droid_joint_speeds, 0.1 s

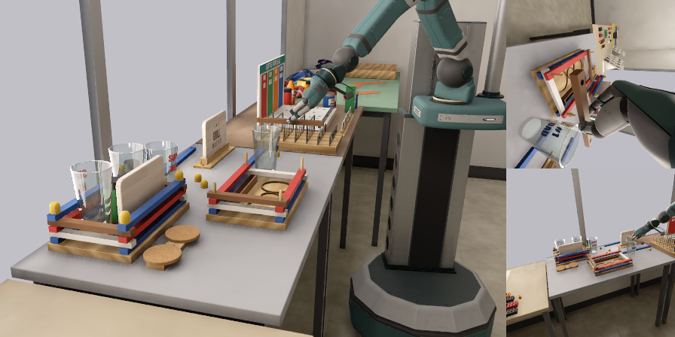R joints 53 30 103 -7 -59, 434 -540 988, -14 -68 -72, 98 -18 -2, 7, tips 16 31 124, 16 62 126, 7 44 66. Torso joints 608. Base. Camera 1846 -495 1312, -94 -10 -32, -11 99 1

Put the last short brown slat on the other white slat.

[-0.08, 0.61, -0.74, 0.16, -0.01, 1.00, 0.000, 0.000, 0.000, 0.000, 0.000, 0.000, 0.000, 0.000, 0.000, 0.000, 0.000, 0.000, 0.00]
